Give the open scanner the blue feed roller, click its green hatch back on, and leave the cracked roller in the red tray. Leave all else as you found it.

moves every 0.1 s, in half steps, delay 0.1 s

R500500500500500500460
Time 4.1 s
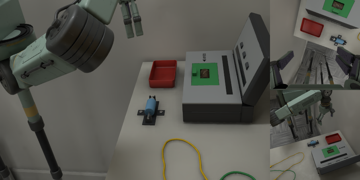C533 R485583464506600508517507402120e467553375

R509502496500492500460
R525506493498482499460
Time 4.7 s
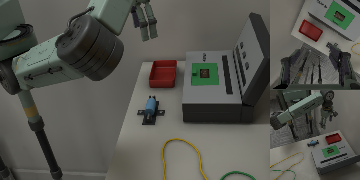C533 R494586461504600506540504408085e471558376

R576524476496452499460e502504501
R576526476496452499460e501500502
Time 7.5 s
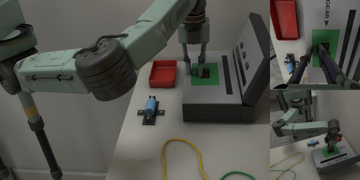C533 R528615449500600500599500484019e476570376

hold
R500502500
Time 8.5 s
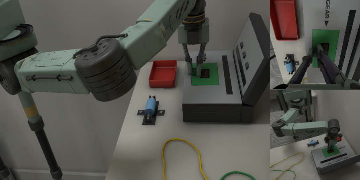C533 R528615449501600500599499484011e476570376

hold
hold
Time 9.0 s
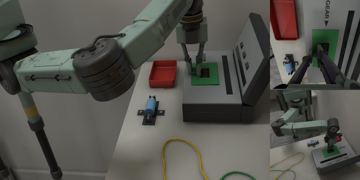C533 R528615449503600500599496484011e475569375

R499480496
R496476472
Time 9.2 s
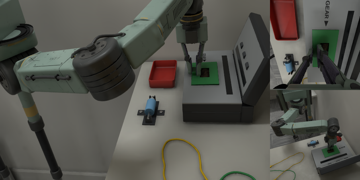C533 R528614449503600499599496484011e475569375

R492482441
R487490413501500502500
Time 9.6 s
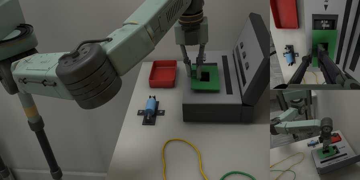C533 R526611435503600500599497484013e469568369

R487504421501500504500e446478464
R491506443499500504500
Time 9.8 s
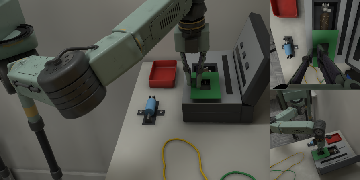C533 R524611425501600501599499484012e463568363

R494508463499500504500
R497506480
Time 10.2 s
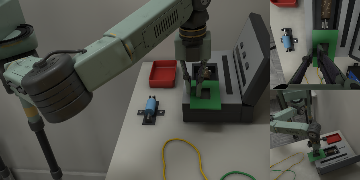C533 R523612419499600500599501484011e457567359

hold
R500504500501500498500
R500510500499500496500
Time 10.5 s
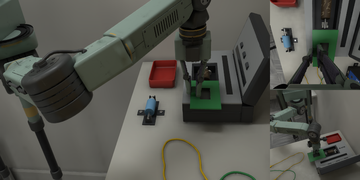C533 R523612419499600500599501484011e457567359

hold
R500504500500500500510
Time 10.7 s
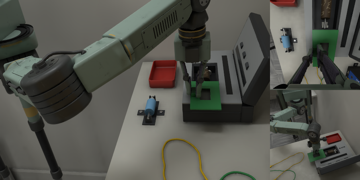C533 R523613419501600500599499484011e457568359

R500502500500500500507
hold
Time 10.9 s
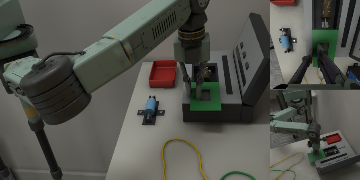C533 R523613418501600500599499484012e457568358

hold
hold
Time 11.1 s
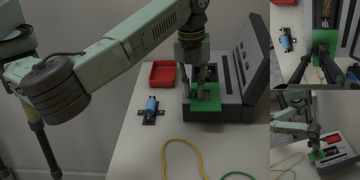C533 R523614418501600500599499484018e457568358

hold
R500486500
R501472504500500500516
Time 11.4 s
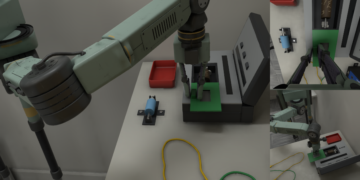C533 R523614418501600500599499484018e456568358

R509472521
R519484543
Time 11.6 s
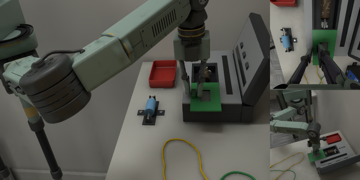C533 R523611419501600500599499484019e457566359

R526494562
R530500571
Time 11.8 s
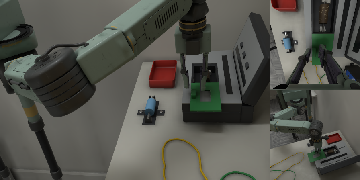C533 R525609423501600500599499484032e460565362

R532502578
R532504576502500501500
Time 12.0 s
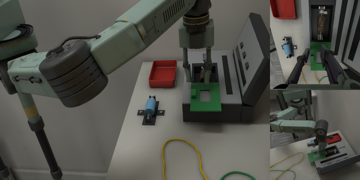C533 R528609430501600500599499484034e465564367

R529506566
R523510557500500500500
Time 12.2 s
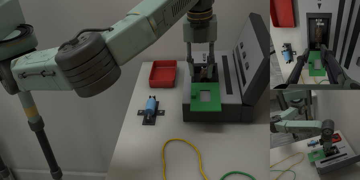C533 R531609438500600500599500484034e471564373

R516512538
R510512524500500500500
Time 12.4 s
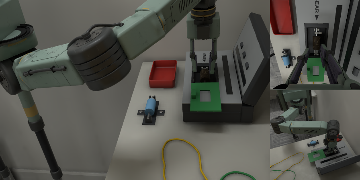C533 R534610444500600500599500484034e475564377

hold
R501502504
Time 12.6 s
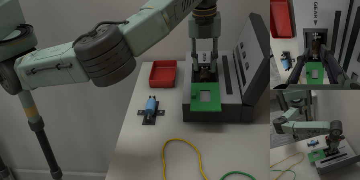C533 R535611447500600500599500484034e477564379

hold
hold
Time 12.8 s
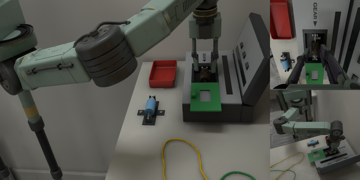C533 R535612447500600500599500484034e477564380

R500518500
R501534498
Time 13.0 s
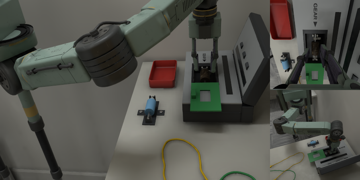C533 R535612448500600500599500484034e477564380

R501538498
R500530500
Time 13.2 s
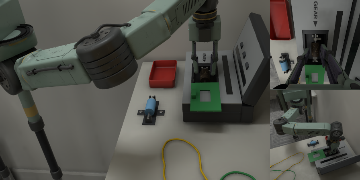C533 R535615447500600500599500484034e477566379

R500520500
R500512500
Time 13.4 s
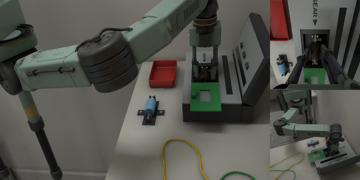C533 R535618447500600500599500484034e477567379

hold
hold
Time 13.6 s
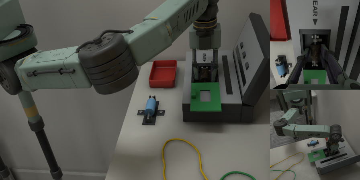C533 R535620447500600500599500484034e478568379

R500500500500502500466
hold
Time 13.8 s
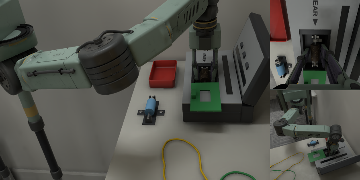C533 R535620447500600500599500484034e478568379

hold
hold
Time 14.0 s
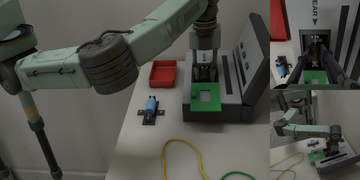C533 R535620447500600500599500483027e478568379

hold
hold
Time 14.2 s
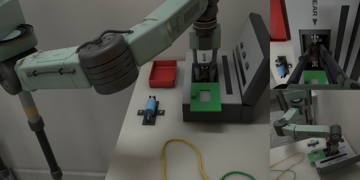C533 R535620447500600500599500483027e478568379

hold
hold
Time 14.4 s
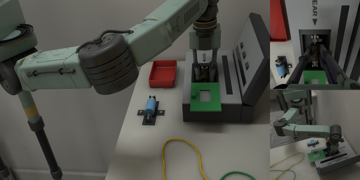C533 R535620447500600500599500483026e478568379

R500488500
R500474500
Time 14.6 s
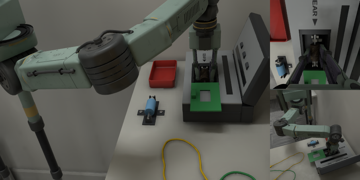C533 R535620447500600500599500483026e478568379

R500460500
R495456505
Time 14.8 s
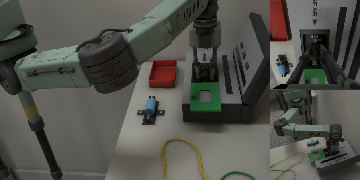C533 R535617447500600500599500483026e477567379

R472462525
R446476549
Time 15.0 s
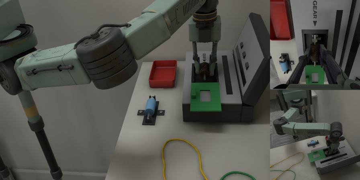C533 R535613448500600500599500483026e477565379

R427494567
R418504576
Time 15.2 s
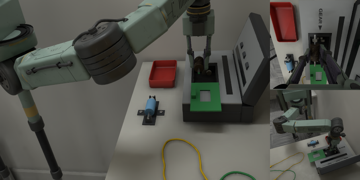C533 R530610452500600500599500483026e477563380

R415514578
R421522571
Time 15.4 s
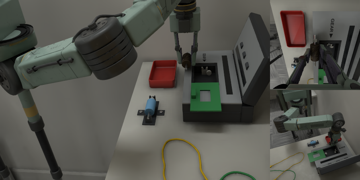C533 R521610460500600500599499483026e477561382

R430530563
R446536549
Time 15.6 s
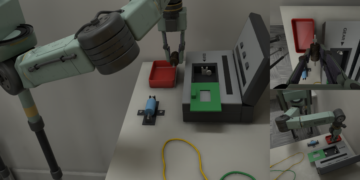C533 R513613468501600499599499483026e479560385

R464536531
R483530516
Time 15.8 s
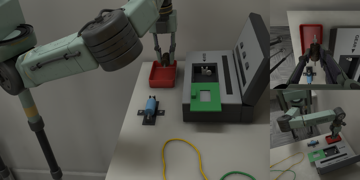C533 R507616473500600499599499483026e480560387

R494518507
hold
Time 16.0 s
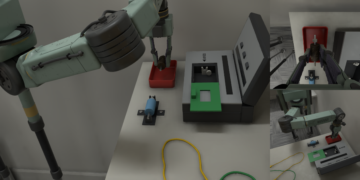C533 R505619475500600500599500483026e481561388

hold
hold
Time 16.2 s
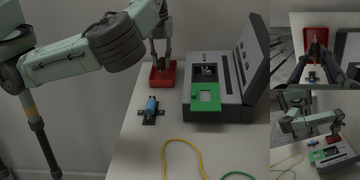C533 R505620476500600500599500483026e482562388

hold
R504512501500498500500
R505526504
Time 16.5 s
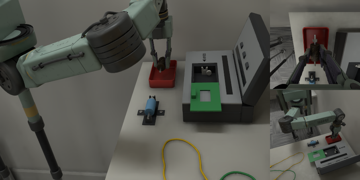C533 R505621476500600500599500483026e482562388

R503534503
R501532502
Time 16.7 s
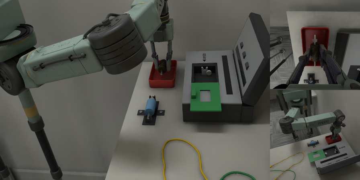C533 R505624476500600500599500484026e482563389

R499528502
R499522502
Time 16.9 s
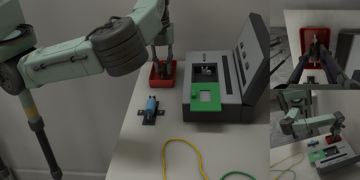C533 R506627476500600500599500484026e483565389

R500514500
R500508500500500500511
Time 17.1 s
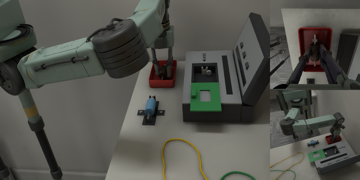C533 R505629476500600500599500484026e483566389

hold
hold
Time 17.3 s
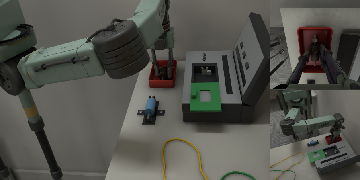C533 R505630476500600500599500484031e483566389

hold
hold
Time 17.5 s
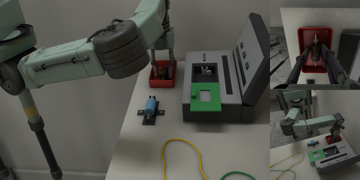C533 R505630476500600500599500484037e483566389

hold
R500488500
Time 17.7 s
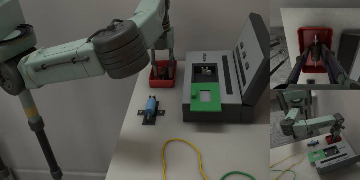C533 R505630476500600500599500484037e483566389

R500474500
R500462500
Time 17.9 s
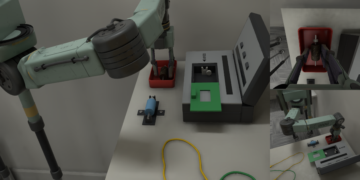C533 R505628476500600500599500484037e483566389

R498458493500500500505
R492466469
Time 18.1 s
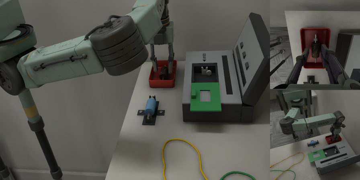C533 R505624476500600500599500484038e483564389

R484476439
R479486415
